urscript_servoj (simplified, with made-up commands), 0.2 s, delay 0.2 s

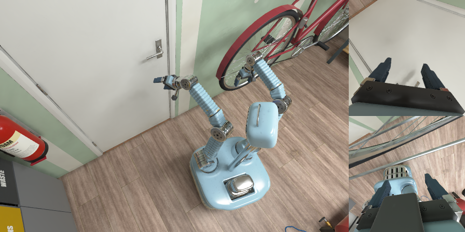R joints -22 10 2 68 -20 109 19, 425 -203 839, 0 0 -100, 0 -100 0, 94. L joints 91 -35 61 74 -3 60 -49, 487 364 966, 60 56 -57, 14 63 77, 81. Torso joints 161. Camera -255 522 1891, 47 -16 -87, -31 -95 0
right: servoj([-0.3834, 0.1712, 0.0354, 1.1870, -0.3462, 1.9110, 0.3231])
right: rq_move(0)
left: servoj([1.5804, -0.6099, 1.0689, 1.2833, -0.0604, 1.0477, -0.8501])
left: rq_move(36)
set_torso([0.161])

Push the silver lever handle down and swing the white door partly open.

right: servoj([-0.3830, 0.1708, 0.0353, 1.1890, -0.3454, 1.9100, 0.3233])
left: servoj([1.6789, -0.6611, 1.1732, 1.3441, -0.0747, 0.6605, -0.8808])
left: rq_move(79)
